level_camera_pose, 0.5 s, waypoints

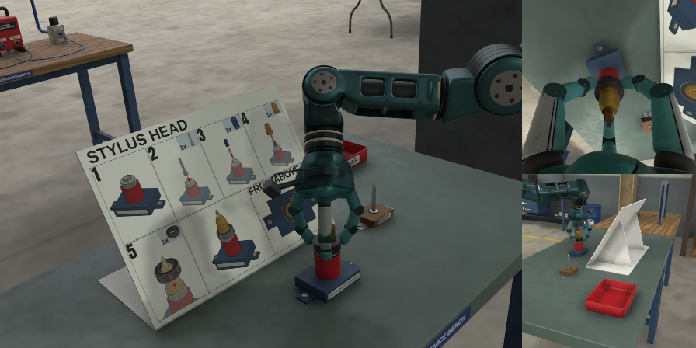R 68 503 782, -1 100 0, 11 0 99, 44, tips 0 -30 153, 26 15 152, -27 16 153. Camera 1448, -3 43 90, 100 8 0
R517626446499600500511500599044t500500500i500500500m500500500

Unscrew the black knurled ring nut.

R517626446500600500581500559050t500499499i501501500m498500499
